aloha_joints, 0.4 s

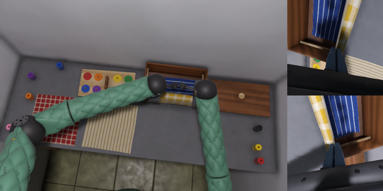R joints 10 19 -4 104 18 -100 -73, 717 -361 148, 19 -2 -98, 97 -14 20, 2. L joints 54 11 -80 85 43 -83 -26, 744 -167 149, 20 -3 -98, -97 14 -20, 2. Torso joints 939. Camera 363 -103 1288, 30 -1 -95, -2 -100 1
[0.936, 0.184, -1.404, 1.480, 0.756, -1.450, -0.451, 0.02, 0.170, 0.333, -0.078, 1.815, 0.307, -1.747, -1.278, 0.02, 0.939]

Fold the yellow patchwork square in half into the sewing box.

[0.945, 0.141, -1.397, 1.347, 0.778, -1.398, -0.520, 0.00, 0.230, 0.323, -0.093, 1.697, 0.302, -1.701, -1.301, 0.00, 0.938]
